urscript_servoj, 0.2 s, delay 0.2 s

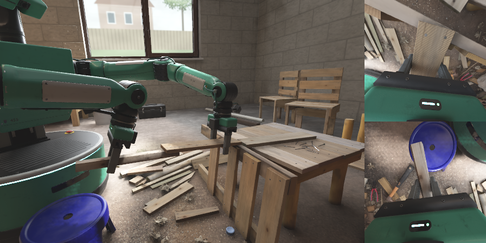R joints 87 11 -97 85 -85 101 18, 540 -18 310, -21 -29 -93, -83 55 1, 27. L joints 93 30 -112 56 -71 76 -100, 750 299 283, -6 -7 -100, 85 -52 -2, 61. Torso joints 23. Camera 956 -322 540, -49 84 -23, 87 49 -4
servoj([1.5218, 0.1912, -1.7017, 1.4908, -1.4852, 1.7675, 0.3221]) # right
rq_move(192) # right
servoj([1.6156, 0.5281, -1.9607, 0.9757, -1.2384, 1.3198, -1.7384]) # left
rq_move(113) # left
set_torso([0.023])

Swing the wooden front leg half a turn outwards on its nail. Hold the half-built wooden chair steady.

servoj([1.4943, 0.1483, -1.6725, 1.5328, -1.4115, 1.7330, 0.7412]) # right
rq_move(255) # right
servoj([1.6192, 0.5267, -1.9660, 0.9769, -1.2419, 1.3154, -1.6918]) # left
rq_move(140) # left
